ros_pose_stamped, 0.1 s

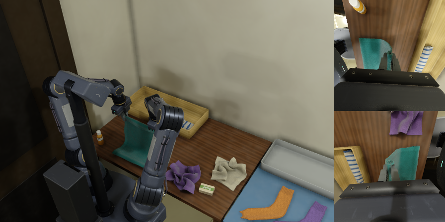R 418 -5 181, 15 0 -99, -99 0 -15, 10. L 417 232 180, 15 0 -99, 99 0 15, 10. Base. Camera -607 -828 1376, 62 47 -63, 57 -82 -5
right_pose: {position: {x: 0.4180, y: -0.0048, z: 0.1808}, orientation: {x: -0.705, y: 0.705, z: -0.057, w: 0.053}}
right_gripper: {position: 0.0096}
left_pose: {position: {x: 0.4174, y: 0.2324, z: 0.1803}, orientation: {x: 0.705, y: 0.705, z: 0.054, w: 0.053}}
left_gripper: {position: 0.0104}
base: {forward: 0.0000, left: 0.0000, turn_left: 0.000}

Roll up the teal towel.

right_pose: {position: {x: 0.4576, y: -0.0063, z: 0.1438}, orientation: {x: -0.704, y: 0.703, z: -0.075, w: 0.071}}
right_gripper: {position: 0.0048}
left_pose: {position: {x: 0.4560, y: 0.2339, z: 0.1422}, orientation: {x: 0.704, y: 0.703, z: 0.072, w: 0.071}}
left_gripper: {position: 0.0060}
